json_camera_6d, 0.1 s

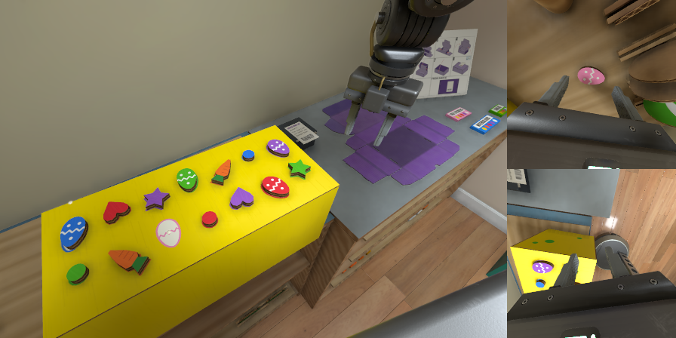R 226 -73 508, 0 68 73, 81 43 -40, 50. L -604 323 510, 0 68 73, -99 -9 8, 80. Base. Head -18 47. Camera 670, 0 -68 -73
{"right": {"position": [0.226, -0.073, 0.508], "rotation": [0.586, -0.592, 0.554, 0.810, 0.426, -0.403], "gripper": 0.050}, "left": {"position": [-0.604, 0.323, 0.510], "rotation": [-0.119, 0.724, -0.680, -0.993, -0.087, 0.081], "gripper": 0.080}, "base": [0.000, 0.000, 0.000], "head": [-0.316, 0.817]}

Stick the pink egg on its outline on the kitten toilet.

{"right": {"position": [0.226, -0.073, 0.508], "rotation": [0.586, -0.592, 0.554, 0.810, 0.425, -0.403], "gripper": 0.050}, "left": {"position": [-0.604, 0.341, 0.530], "rotation": [-0.111, 0.725, -0.680, -0.994, -0.081, 0.076], "gripper": 0.080}, "base": [0.000, 0.000, 0.000], "head": [-0.316, 0.817]}
